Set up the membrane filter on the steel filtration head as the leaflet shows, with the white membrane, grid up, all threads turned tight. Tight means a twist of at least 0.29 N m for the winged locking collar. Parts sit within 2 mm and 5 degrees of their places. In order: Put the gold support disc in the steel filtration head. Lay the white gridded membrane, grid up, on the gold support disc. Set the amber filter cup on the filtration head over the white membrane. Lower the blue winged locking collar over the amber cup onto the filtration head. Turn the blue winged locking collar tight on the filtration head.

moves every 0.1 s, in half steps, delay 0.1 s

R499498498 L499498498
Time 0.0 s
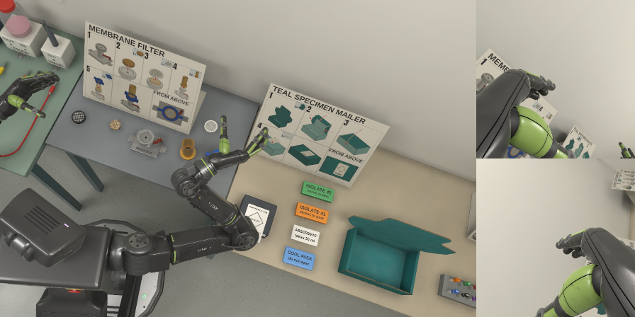C571 R534758358529483594594489469096t515488623i521606624m504606625r487607622l472604602e541824296 L399774382598486485486512402096t515512623i521394624m504394625r487393622l472396602e314849345

R497494500 L499494498
R497482500e500484500 L497484500e500486500
R499468498e500470497 L497470500e499470498
R498454497e500458500 L497456500e500458500
R496446498e499454508 L499448498e501452504
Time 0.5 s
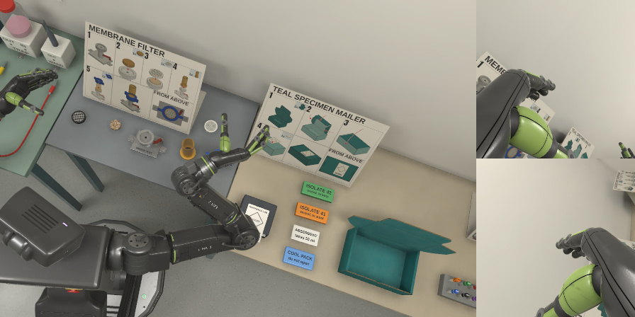C571 R534753358529483594594489469096t515488623i521606624m504606625r487607622l472604602e541821296 L399769382598486485486512402096t515512623i521394624m504394625r487393622l472396602e314846345

R497446500e499454508 L499448498e501452504
R497454500e500458500 L499454498e500456500
R497456500e500458497 L498456497e499458498
R498454497e502456499 L498454497e500458500
R498456497e500460500 L497458500e500460500
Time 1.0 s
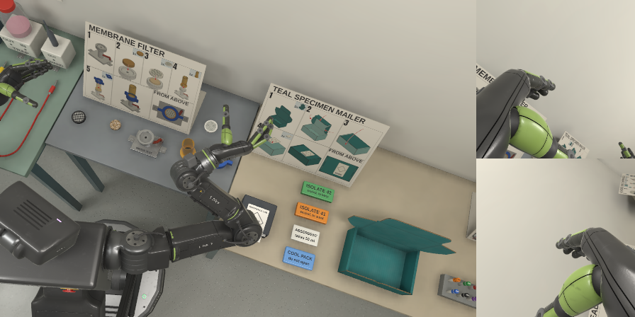C571 R534740358529483594595489469096t515488623i521606624m504606625r487607622l472604602e541809297 L399756382598486485486512402096t515512623i521394624m504394625r487393622l472396602e315833346

R499456498e500460500 L497458500e500460500
R499456498e500460500 L499458498e500460500
R498458497e502460499 L498458497e499460498
R496466498e501464492 L498466497e498466494
R496478498e501474489 L498478497e498478491
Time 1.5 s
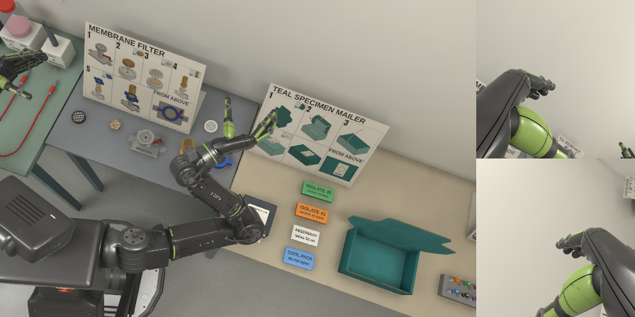C571 R534728359529483594595489469096t515488623i521606624m504606625r487607622l472604602e541795297 L399744382598486485486512402096t515512623i521394624m504394625r487393622l472396602e314820345

R498490497
hold
hold
hold
hold
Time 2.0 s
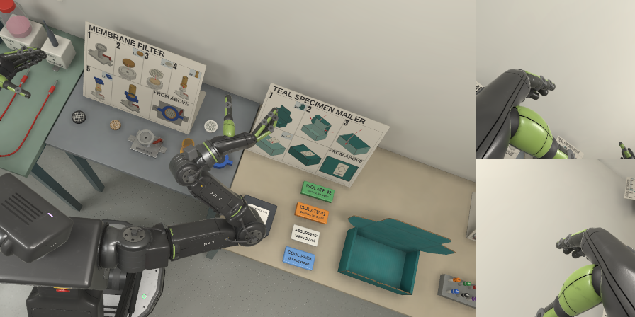C571 R534728358529483594594489469096t515488623i521606624m504606625r487607622l472604602e541794296 L399744382598486485486512402096t515512623i521394624m504394625r487393622l472396602e314819345

B498497497
B492489487
B483477472
B474466458
B467458449
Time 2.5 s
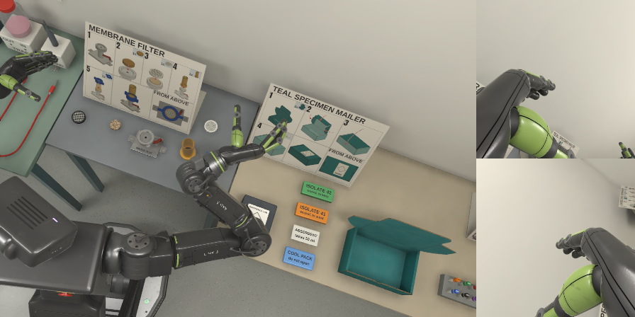C571 R542727348534483593593489464096t515488623i521606624m504606625r487607622l472604602e546794287 L409744378597485479481512403096t515512623i521394624m504394625r487393622l472396602e321819345

B465455446
B467458449
B473466458
B482477471
B492489486
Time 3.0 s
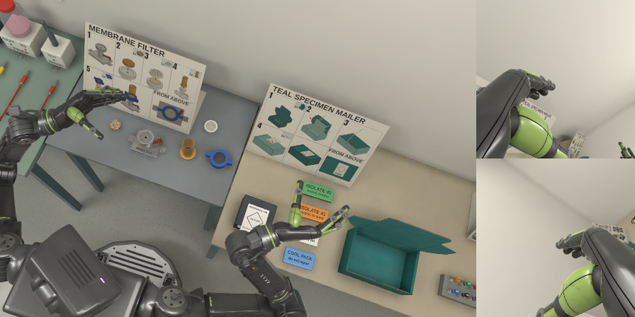C571 R576728299550483585585490448096t515488623i521606624m504606625r487607622l472604602e566794241 L450743354591486462464512408096t515512623i521394624m504394625r487393622l472396602e356819340

hold
hold
hold
hold
hold
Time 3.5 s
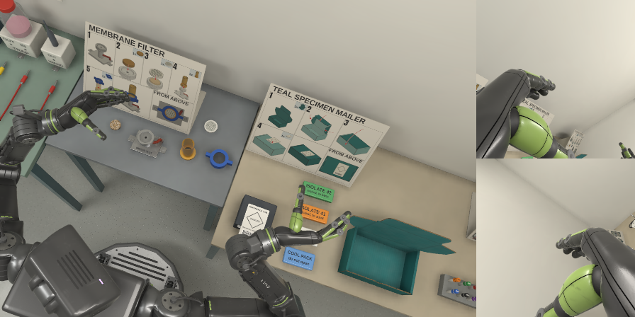C571 R575727299551483584584489447096t515488623i521606624m504606625r487607622l472604602e567794236 L451744355591485461463512408096t515512623i521394624m504394625r487393622l472396602e360819339

hold
hold
hold
hold
hold
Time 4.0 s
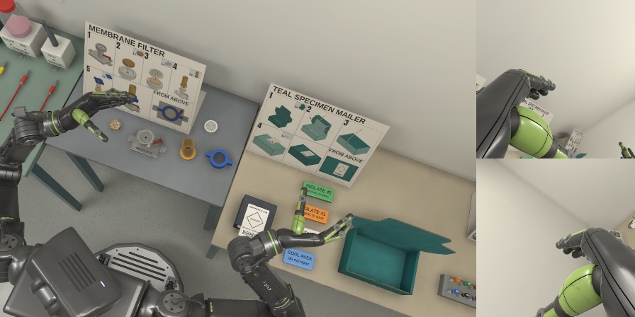C571 R576728298551483584584489447096t515488623i521606624m504606625r487607622l472604602e568794235 L452744354591486461463512408096t515512623i521394624m504394625r487393622l472396602e360819339

Li499500500m500504500
Li498500500m500524497r500516501l500505502
Li496500500m501550480r500543492l502529507
Li495500500m502555456r502562465l506558491
Lm502534457r503548448l507558463
Lm501512474l505532455
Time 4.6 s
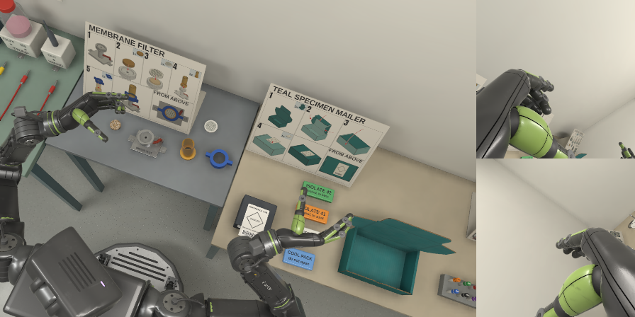C571 R576728298551483584584489447096t515488623i521606624m504606625r487607622l472604602e568794235 L452744354591486461463512408078t515512623i517394624m505444604r488439611l474428608e360819339

Lm500503492r501503480l501507467
Lm500501495r500500495l500500489
Lr500499496l500500495
Ri499500500m500496500
Ri497500500m500476497r500484501l500495502 Lr500500498
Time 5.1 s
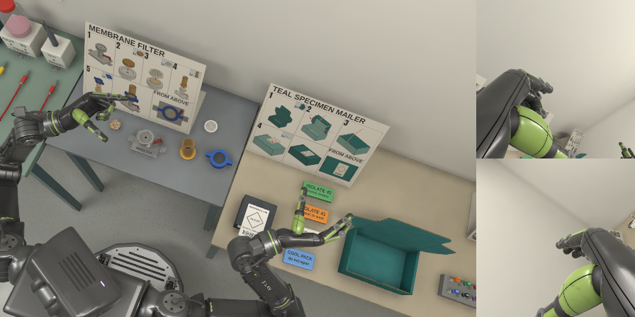C571 R576727298551483584584489447096t515488623i521606624m504606625r487607622l472604602e568794235 L452744354591486461463512408071t515512623i515396624m506456575r490460568l479461561e360819339

Ri496500500m501449480r500456492l502471507 Lr500500499
Ri495500500m502445456r502438465l506442491
Rm502466457r503453448l507442463
Rm501488474r502479458l505468455
Rm501497492l501493470
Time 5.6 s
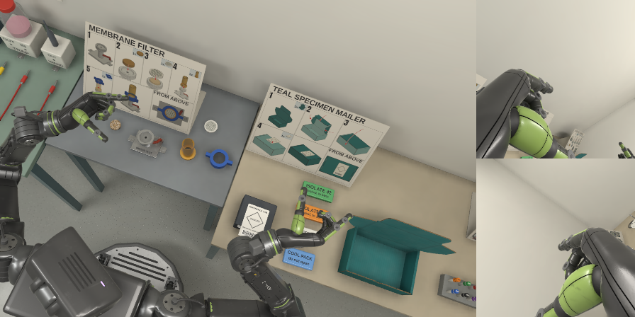C571 R576728298551483584584489447072t515488623i515605624m506545582r490540580l479539582e568794235 L452744354591486461463512408071t515512623i515396624m506456575r490460566l478461560e360819339

Rm500499495l500500490
Rr500500498l501500498
Rr500500498l501500498
R496502501t500507502i500488502m500500499r500501497l500501496 L497502500t500494501i500507501
R489516512494496499500t500512501i500483498 L491520505498494507500t500488501i500512501
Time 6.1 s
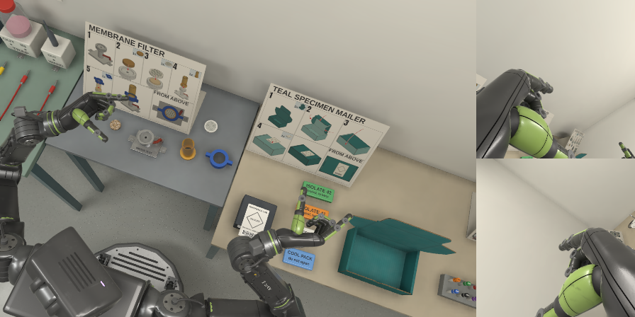C571 R576727298551483584584489447072t515488623i515605624m506544575r490540569l479539563e568794235 L452744354591486461463512408071t515512623i515396624m506456575r490460566l478461560e360819339

R483536527490492500500t500511501i500485496l500500498 L486540511496488514500t500486501i500511500
R474554541484488500500t500510499i500490491 L479560519494482518500t500489497i500506498
R470566552480484501500t500509494i500495493e496522495 L476574524492480522500t500489492i500508489
R467574557477482500500t500510490e495524497 L477578526490478526500t500488484i500511483
R467574557477482500500t501514498i501491498m500500498r500500498l500500499e494524502 L477578526491476527500t501485495i500511499m500500498r500500499l501500499
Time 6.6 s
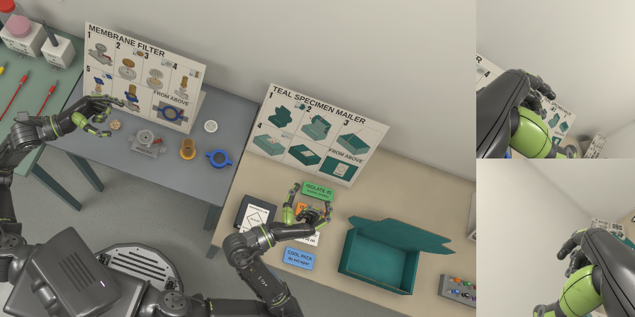C571 R571742309542495590589483457042t516506622i515583616m506543575r490540566l479539560e566800235 L448759359597499475475502403041t516492619i515416620m506456575r490460566l478461560e350821332

R468574559477482500500t500498502i500499498m500500499r500500499l501500500e494522505 L480576526491476527500t500500499i500500496m500500499r500500499l501500500
R468576559477482500500t500499498m500500501e493522508 L480576526491476527500t499500496i500500496
R468576559476482502500t500504496i500498500m500500501l501500500e494524512 L480572523491478527500t500492494i502509494m500500499r500500499l500500499
R468576559474480500500t500517494i501487499m500500497r500500497l500500498 L480572523491478527500t499501496i500500496m500500501r500500501l500500501
R468574559474480500500t499501499i500499500m500500499r500500501l499500500 L482570525491476527500t500498501i500504498m501500500r500500499l500499500
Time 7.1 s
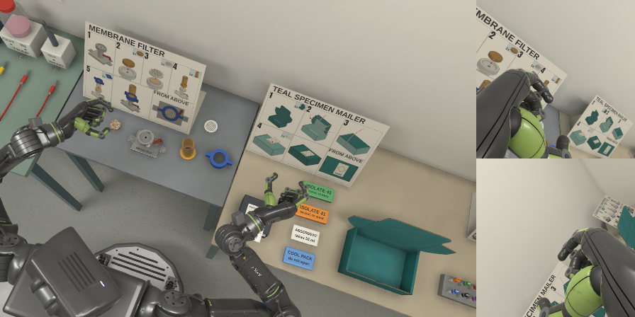C571 R562763325527515595594476477032t516514617i516579614m506543574r490540566l479539559e565807238 L443781367597522495497490401025t515481610i516425612m506456573r490460565l479461559e342821328

R469574558476480502500t500502500i500497498m500500498r500500499l500500499 L483570524491476527500t501492499i501509495m500500497r500500498l500499498
R471574559476480502500t499490498i499510500m500500502r500500502l500500501 L483570524490476526500t500501500i500499500m500500501r499500500l500500499
R469576561474480500500e490518526 L483570524490476526500t500505497i499493500r500500501l500501501
R469576561474480500500 L485570522491476527500l500500501
R469574561474480500500 L485568522491478527500l500500501
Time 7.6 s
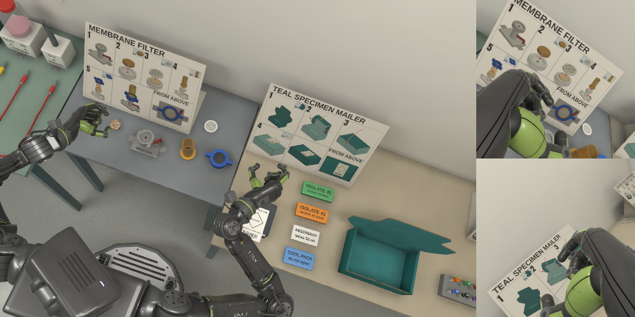C571 R554783340511535593597474499034t515513614i515581614m506543574r490540566l478539559e562812243 L439799374589543511520484403026t515482610i516425609m506456574r490460565l479461559e342821327

R469574561476480502500 L484568525493478526500
R469574561476480502500 L484570525493476526500
R468576559474482500500e484516538 L486572524491476527500
R468574559474482500500e484512541 L484572525490476526500
R469574561476480502500e481514543 L484572525490476526500
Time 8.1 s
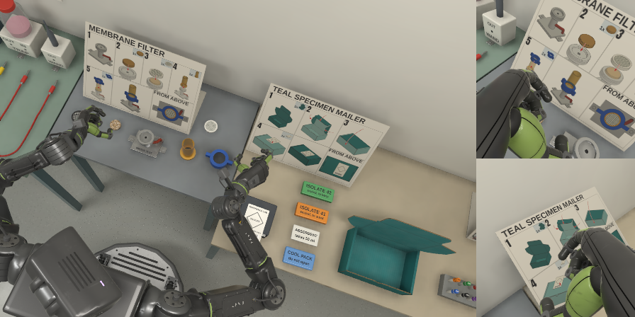C571 R545804357495556582595477522037t515511614i515583614m506543574r490540566l478539559e558818252 L434820382572565525544485412032t515485608i516421609m506456575r490460566l478461559e348824329

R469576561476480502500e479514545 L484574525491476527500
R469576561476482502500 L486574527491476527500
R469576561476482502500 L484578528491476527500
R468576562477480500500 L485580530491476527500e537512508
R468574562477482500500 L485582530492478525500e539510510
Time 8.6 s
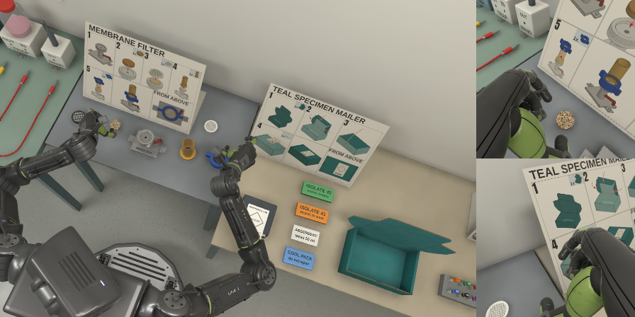C571 R535829376479575563588486545037t515511614i515583614m506543574r490540566l478539559e550823268 L429844391544584532567493427032t515485608i516421609m506456575r490460566l478461559e359828332

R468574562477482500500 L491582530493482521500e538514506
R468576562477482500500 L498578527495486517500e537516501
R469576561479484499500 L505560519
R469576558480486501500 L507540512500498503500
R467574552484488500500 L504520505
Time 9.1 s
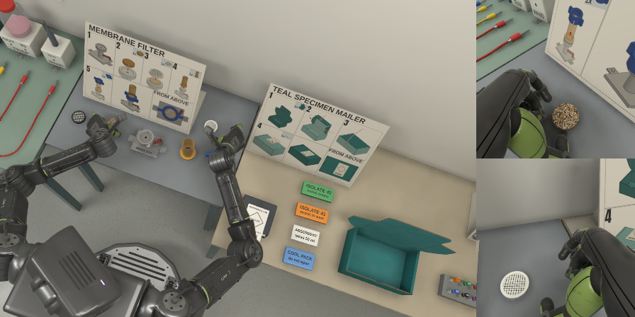C571 R526850393470586541579498561037t515511614i515583614m506543574r490540566l478539559e539823285 L427864399527591533577500436031t515485608i516421608m506456575r490460566l478461559e367832332

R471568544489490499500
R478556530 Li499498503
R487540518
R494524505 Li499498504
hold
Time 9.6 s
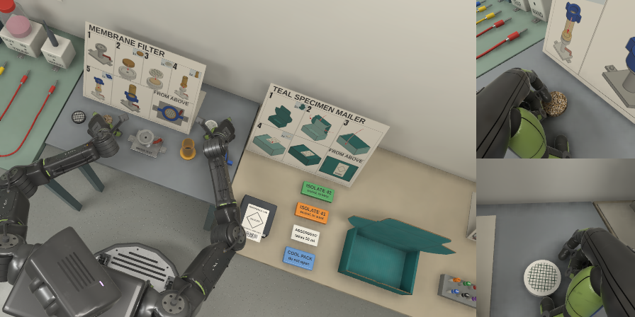C571 R520862401469589534575501566037t515510613i515581613m506543574r490540566l478539559e530823292 L428864399526591534577501436031t515485608i516422607m506456575r490460566l478461559e367832332

Li499498503
Ri499502502 Li499498503
R496516498i499503502 L500508500
R494496499i499503503 L493490503
R492476499498500501500e508490501 L483476508499500498500i499497503
R486472501e505488506 L474474516
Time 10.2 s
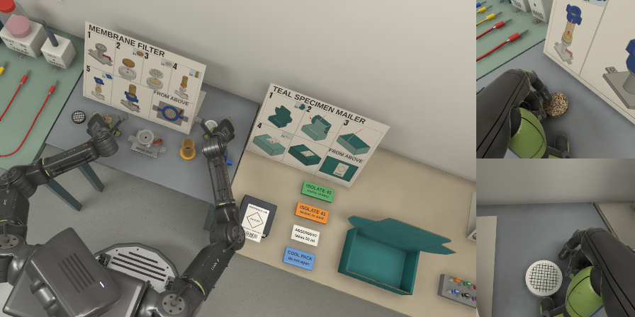C571 R520862401469589533575502566038t515511613i515583615m506543574r490540566l478539559e530823292 L427863400526591533577501436032t515485608i515420611m506456575r490460566l478461559e367831333

R483478501498500501500i500499500 L474482513499500498500i500501499
R488486497i500499499 L482488507i500502498
L494494499499500498500
Li500501499
hold
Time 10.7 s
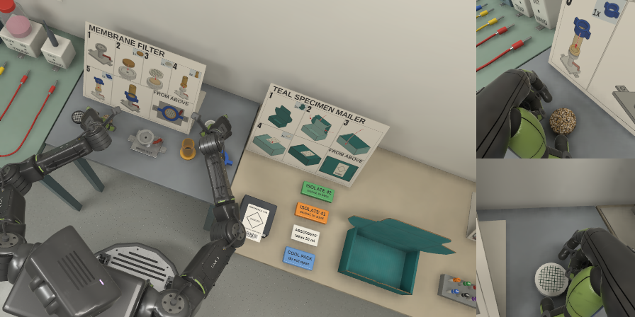C571 R517858402468589533575503566038t515511614i514583615m506543574r490540566l478539559e530821293 L422860402527591532577500436032t515485608i515421610m506456575r490460566l478461559e363829333

hold
hold
R499496496 L500496497
hold
R500496497 L500496497
hold
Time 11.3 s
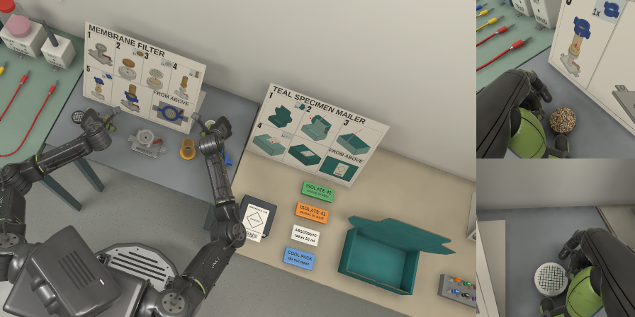C571 R517858402468589533575503566038t515511614i514583615m506543574r490540566l478539559e530821293 L423860402527591532577500436032t515485608i516421609m506456575r490460566l478461559e363829333

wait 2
L500500500
L501502502
L504506502
L505506503
L504506505
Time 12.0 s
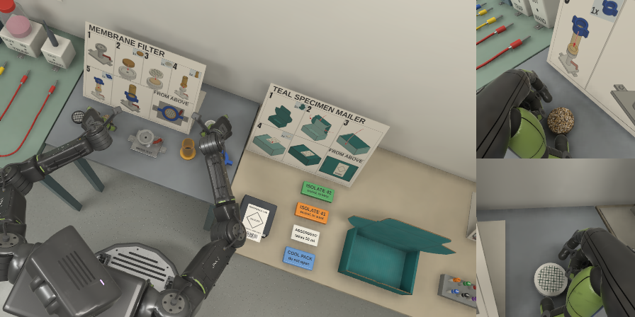C571 R517858402468589533575503566038t515511614i514583615m506543574r490540566l478539559e530821293 L423861403527591532577500436032t515485608i515421609m506456575r490460566l478461559e364830333

L502504503
L501506502
L502508499
L500508497
L500508497
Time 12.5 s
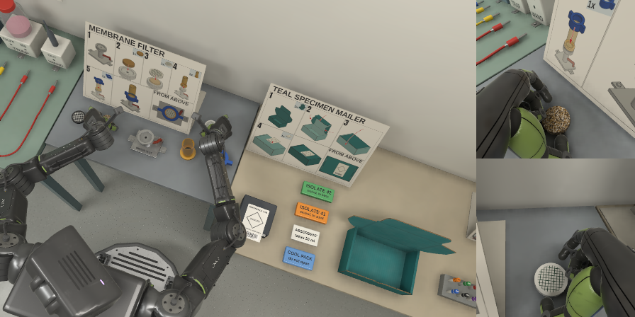C571 R517858402468589533575503566038t515511614i514583615m506543574r490540566l478539559e530821293 L424863404527591532577500436032t515485608i516421609m506456575r490460566l478461559e365830333

L499508498
L499508498
L500508500
L502508499
L500498497
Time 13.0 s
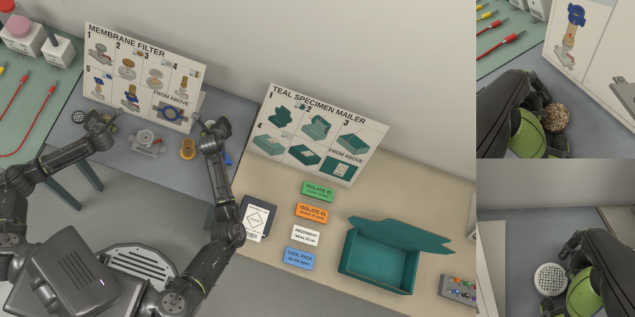C571 R517858402468589533575503566038t515511614i514583615m506543574r490540566l478539559e530821293 L424866404527591532577500436031t515485608i516421609m506456575r490460566l478461559e365831332

Li500499500
hold
hold
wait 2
R497506502 L499502498t501497499i501505499
R493512508 L500508497t501495499
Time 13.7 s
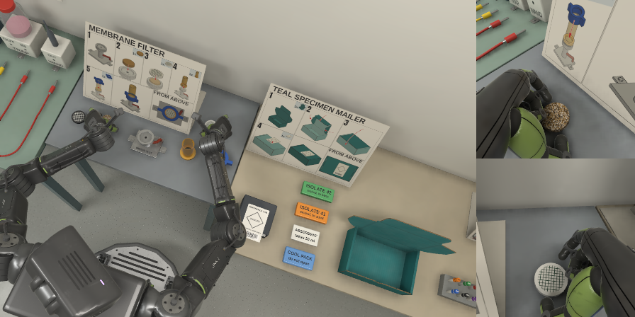C571 R517858402468589533575503566038t515511614i514583615m506543574r490540566l478539559e530821294 L424866404527591532577500436032t516485608i516421609m506456575r490460566l478461559e365831332

R494510505
L499506498t500495500i500505500
Lt500496500i500505500
Li500505500
L500504497t499501500i500501500
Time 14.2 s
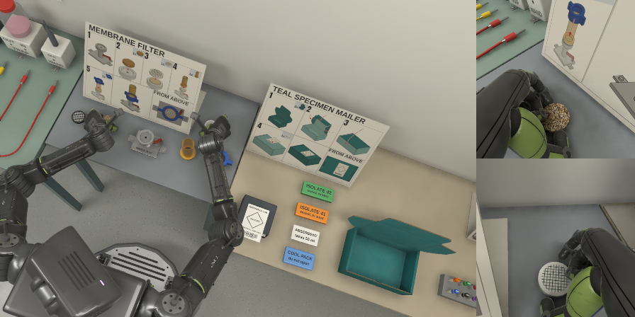C571 R516860403468589533575503566038t515511614i514583615m506543574r490540566l478539559e528821294 L424866404527591532577500436023t517480607i517428608m506456575r490460566l478461559e365832332

Lt499498499i500502499m500500498r500500499l501500499
Lt499496499i501504499m500500497r500500497l501500497
L500500497t499494499i501505498m500500497
L500480497i501507498m500500497r500500497l501500497
L502456496500502500500t500494499m500500497r500500497l501500498
L510434490502510499500i501506499m500500497l500500498
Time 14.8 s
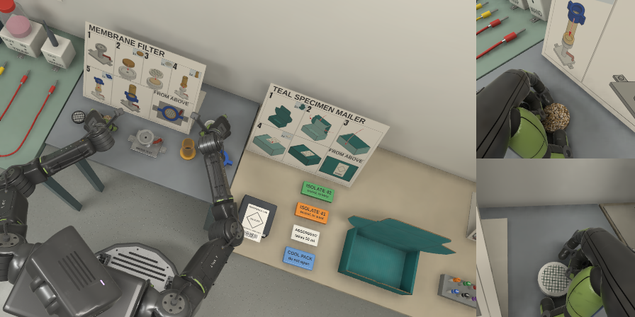C571 R516860403468589533575503566038t515511614i514583615m506543574r490540566l478539559e528821294 L424865404527591532577500436021t517479606i517429607m506456571r490460563l479461556e365831332

L517426479500518500500t500497499i500504499m500500497r500500497l500500498
L526442472500526500500t500496499m500500497l500500498
L532464469500532500500i501505499m500500497r500499498l500499498e484486505
L533480468500536500500t500495498i501506498m500500497r500499498e481488502
L534484465500536500500i501507498m500500497l500499499e483492498
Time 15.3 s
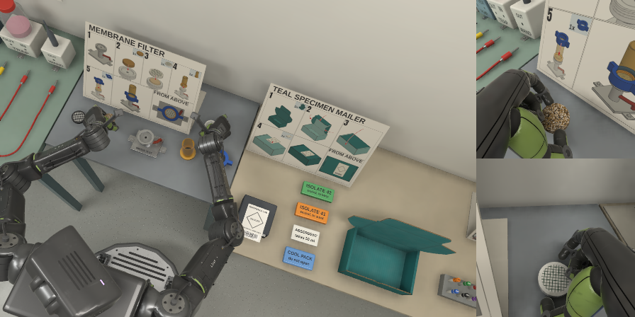C571 R516860403468589533575503566038t515511614i514583615m506543574r490540566l478539559e529822294 L430850398533591526561500421021t517479607i517429608m506456566r491460559l479460553e361827335

L534484465500536500500t501494498m500499498r499499498l500499499e486494498
L534484465500536500500m500499498l500499499e487494500
L535484467500536500500r499499499l500499499e490492500
L535482467500536500500e491492502
L533482468502534499500r500498499e494492502
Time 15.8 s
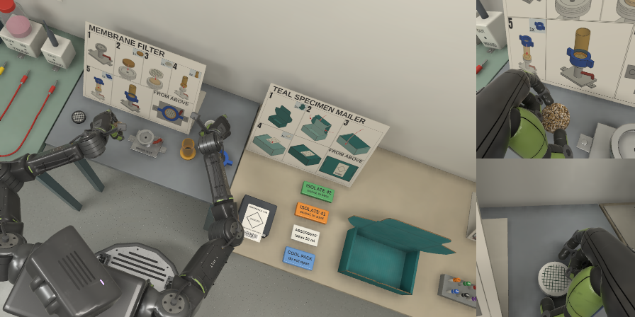C571 R516860403468589533575503566038t515511614i514583615m506543574r490540566l478539559e529821294 L439847389539591514535500406021t517479606i517429608m506455563r490459557l478459552e358825334

L532486469500532500500
L526486474500524500500
L516490482500516500500
L508494491
L502498496499504498500
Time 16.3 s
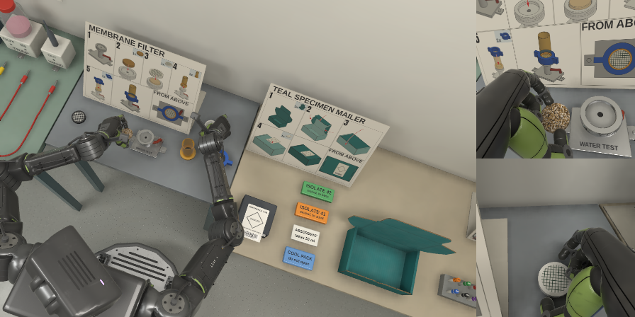C571 R516860403468589533575503566038t515511614i514583615m506543574r490540566l478539559e529821294 L446844382541591505510501401021t517479606i517429608m506455563r490457556l478458551e358824335

L500498497
hold
L503498498
L522498498
L544500498
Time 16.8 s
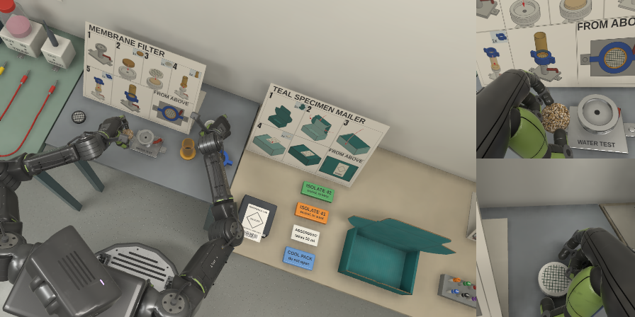C571 R516860403468589533575503566038t515511614i514583615m506543574r490540566l478539559e529821294 L446844382542591503508500400021t517479606i517429608m506455563r490457556l478458551e357824335

L559502497
L559502497
L544504498t500495499i501506498
L529508498t500498499i501504499m500500501
L513510497m500500502r500501501l501500501
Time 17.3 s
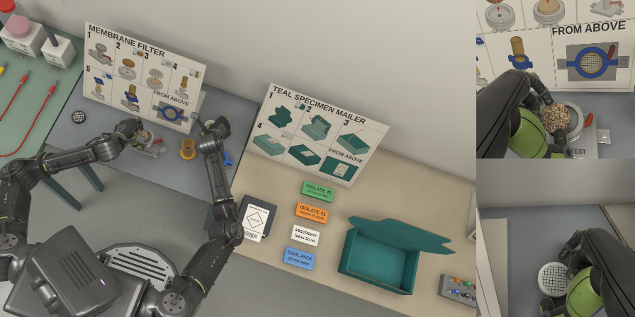C571 R516860403468589533575503566038t515511614i514583615m506543574r490540566l478539559e529821294 L460845381542591503508500400022t517479607i517429608m506455563r490457556l478458551e370826338

L503510498m500501503r500501502l501501502
Li500504499r500501503
Lm500500502
hold
hold
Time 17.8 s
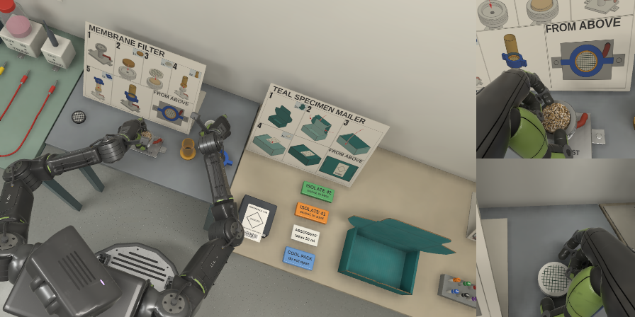C571 R516860403468589533575503566038t515511614i514583615m506543574r490540566l478539559e529821294 L461847381542591503508500400021t517479607i517429608m506456566r490458559l479459553e372827337

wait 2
R497500500
R497506500
R497508500
R499508498
R499508498
